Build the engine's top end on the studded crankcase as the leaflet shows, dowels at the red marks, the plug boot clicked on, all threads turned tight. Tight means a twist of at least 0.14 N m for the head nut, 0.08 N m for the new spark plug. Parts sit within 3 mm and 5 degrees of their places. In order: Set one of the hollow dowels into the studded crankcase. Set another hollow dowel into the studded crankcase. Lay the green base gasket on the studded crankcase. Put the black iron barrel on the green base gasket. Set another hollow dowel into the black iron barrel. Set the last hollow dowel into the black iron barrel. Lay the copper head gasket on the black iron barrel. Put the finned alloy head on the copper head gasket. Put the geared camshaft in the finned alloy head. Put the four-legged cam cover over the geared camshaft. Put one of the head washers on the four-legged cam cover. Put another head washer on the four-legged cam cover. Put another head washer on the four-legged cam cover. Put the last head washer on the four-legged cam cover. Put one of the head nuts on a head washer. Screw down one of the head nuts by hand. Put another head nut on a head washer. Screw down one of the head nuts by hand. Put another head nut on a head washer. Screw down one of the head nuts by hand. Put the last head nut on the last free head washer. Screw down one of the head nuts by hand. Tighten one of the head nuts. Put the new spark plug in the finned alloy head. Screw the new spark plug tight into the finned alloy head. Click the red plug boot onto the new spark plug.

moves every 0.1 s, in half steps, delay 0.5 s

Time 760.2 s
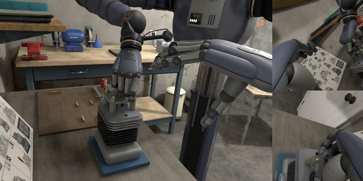C522 R503557385500600500495500400006t517534606i517567608m507543574r490540566l479539560e453489470 L524529334449576540560565453096t515512623i521394624m504393625r487393621l472397603e613524355

Rt502513493i503485493m500500497r500500497l500500497
Rt503518490i504483491m500500497l501500497
Ri503487493m500500497r500500497
Rt503518490i503485492m500500497r500500497l501501498
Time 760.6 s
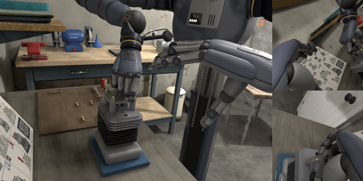C522 R503557385500600500495500400006t517534606i517567608m507543574r490540566l479539560e453489470 L524529334449576540560565453096t515512623i521394624m504393625r487393621l472397603e613524355

Rm500500497l501500498
R503502499500506500500m500500497r500500497l500500498
R498504499500516500500t503517489i501484491m500500497l500500498
R496504501502530501500
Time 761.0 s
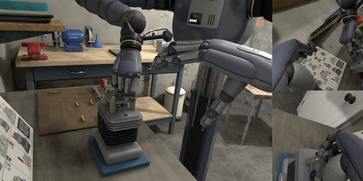C522 R503557385500600500495500400001t517536605i518560605m507543572r490540563l479539557e453489470 L523529334449576540560565453096t515512623i521394624m504393625r487393621l472397603e613524355

R493504502502540501500m500500497r500501498l500501498
R493504502500544500500e512510476
R496504501500544500500
R496504501502536501500i503484490m500501499r500501499l500501499
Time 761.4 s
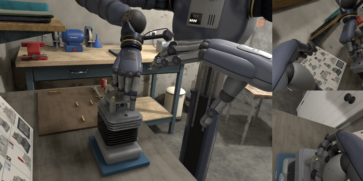C522 R503557385500600499493499400000t517537606i520561606m507543568r490540560l479540555e453489470 L524529334449576540560565453096t515512623i521394624m504393625r487393621l472397603e613524355

R496504501502524501500
R496504499500514500500
R498504499t504518488m500501499r500501499
hold
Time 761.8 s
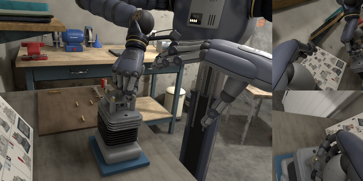C522 R503556386500600500468500405001t516537606i519561607m507543564r490540558l478540552e455491467 L524529334449576540560565453096t515512623i521394624m504393625r487393621l472397603e613524355

hold
Rt502509495i502492496
Rt500501500i500499500m500499501
Rt500498500i500501500
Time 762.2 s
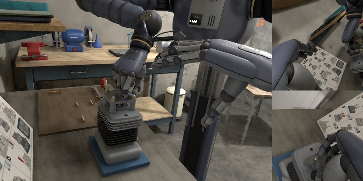C522 R502556386500600500451500413001t516536606i518561607m507544563r490541557l478541551e457493463 L524529334449576540560565453096t515512623i521394624m504393625r487393621l472397603e613525355

Rt500497501i499503500
Rt500495501i499505500
Ri500503500
Rt500496501i500501500m500500501r500499502l500499501
Rt501497500i500500501m500499506l500499504
Rt501498499i500501501m500499507r500499506l500499503
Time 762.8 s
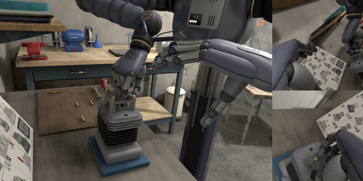C522 R502557386500600500450500413002t517536606i518561607m507544563r490542556l478541551e457493463 L524529334449576540560565453096t515512623i521394624m504393625r487393621l472397603e613525355

Rm500499507r500499504l501499506
Rm499500505l501499504
Rt500499500r500500502l501499504
Rm500501502r500500502
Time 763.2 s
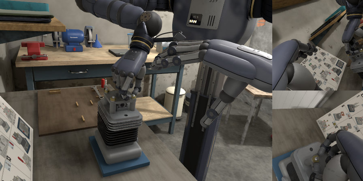C522 R502557386500600500450500413009t516530607i518565607m507544564r490541557l478541552e457493463 L524529334449576540560565453096t515512623i521394624m504393625r487393621l472397603e613525355

R500500500500484500500r500500502
R501500498500454500500r500500502
R503500499500432500500r500500502e480476538
R503498499500426500500
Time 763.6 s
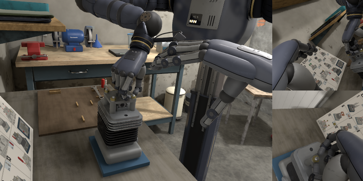C522 R502557386500600500450500413010t517529606i518565608m506543573r490540562l479539558e457493463 L523529334449576540560565453096t515512623i521394624m504393625r487393621l472397603e613525355

R501498496500444500500t500505500i500495500
R499498496501474498500
R501500498501492498500i500495500
Ri501495500
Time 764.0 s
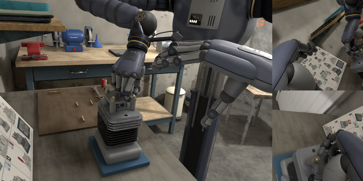C522 R502557385500600500464500407011t517529606i518566608m507544574r490540564l479539559e455492466 L524529333449576540560565453096t515512623i521394624m504393625r487393621l472397603e613525355

Rt500501500i501495500
Rt500500499i500497499
Rt501508495i502491494m500500498r500500498l500500498
Rt502515491i503485489m500500497r500500497
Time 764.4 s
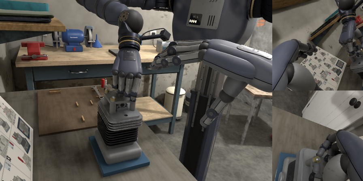C522 R503557385500600501503501400005t517532606i518561608m507544574r490540565l479539559e453488470 L523529334449576540560565453096t515512623i521394624m504393625r487393621l472397603e613524355

R501500503500504500500t503517490i504483488m500500497l501500497
R501498503500512500500t502518490i503481487m500500497r500500497
R499498504500522500500t502519490i504480487m500500497r500500497l501501497
R497498503498534499500m500500497
R496500505499542502500t503517490i504481487m500500497r499500497l500500498
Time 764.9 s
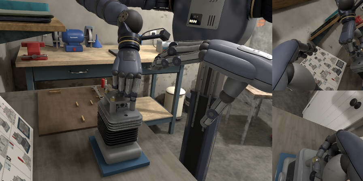C522 R503557385500600501504501400002t518534605i519558608m507544573r491540564l479539558e453488471 L524529333449576540560565453096t515512623i521394624m504393625r487393621l472397603e613525355

R494500505499546502500t504516490i504482487m500500497l500500498e512510476
R494500505500540500500t504515491i504483488m500500497r500501497l500500498
R496500505500528500500t503514492i503484490m500500497r500501498l500501498
R497500503500518500500
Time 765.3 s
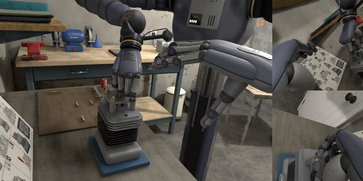C522 R503557385500600500491501400001t517535606i519558608m507544569r491540561l479540555e453489470 L524529333449576540560565453096t515512623i521394624m504393625r487393621l472397603e613525355

Rt502513492i503485490m500501498r499501499l500501499
Rl500501499
Rt502513493r500502499
Ri503486491
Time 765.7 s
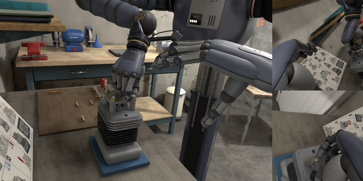C522 R502557385500600500465500406001t517535606i518558608m507544566r490540558l479540553e455492466 L524529333449576540560565453096t515512623i521394624m504393625r487393621l472397603e613524355

hold
hold
hold
hold
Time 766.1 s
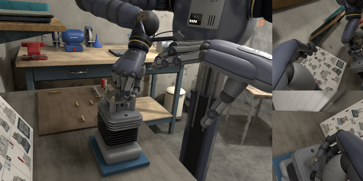C522 R502557385500600500458500409002t517535606i518558608m507545563r490541556l478541551e456493465 L524529333449576540560565453096t515512623i521394624m504393625r487393621l472397603e613524355

R499500504500508500500
R499502504500518500500
R501502504500528500500
R501502504502538501500e518508470
R501502504502544501500
R503502503500542500500
R504502501500534500500
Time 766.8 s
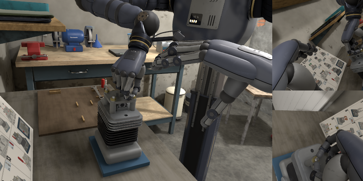C522 R502557385500600500456500410002t518534606i518558608m507545563r490543556l478541551e456493464 L524529333449576540560565453096t515512623i521394624m504393625r487393621l472397603e613524355

R504500499500522500500e515500478
R503500499500510500500
hold
hold
